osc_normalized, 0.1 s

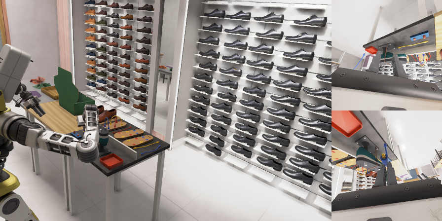R 396 -206 291, 31 54 -78, -87 50 0, 5. L 398 205 265, 31 -53 -79, 87 50 0, 29. Base. Camera -523 -1219 944, 82 44 -36, 50 -86 10

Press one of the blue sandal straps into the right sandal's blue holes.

[0.000, 0.000, 0.000, 0.000, 0.000, 0.000, 1.00, 0.000, 0.000, 0.000, 0.000, 0.000, 0.000, 0.48, 0.001, 0.000, -0.007]
